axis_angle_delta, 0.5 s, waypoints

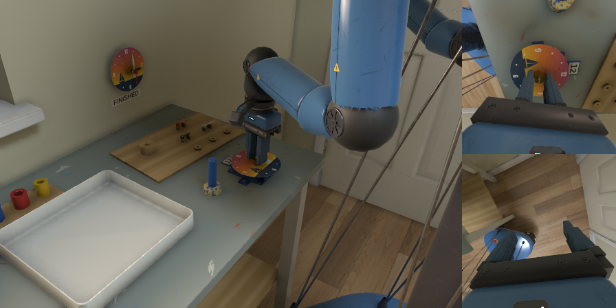R 546 -240 147, 16 5 -99, 43 -90 3, 94. L 310 223 49, -1 0 -100, 92 38 -1, 23. Base. Camera -411 560 544, 80 -30 -53, -34 -94 2

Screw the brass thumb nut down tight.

right position: 0.0 0.0 0.0
left position: 0.0 0.1 0.0; rotation: -0.37 -0.06 -0.93 0.2; gripper: 3.3
base: 0.0 0.0 0.0
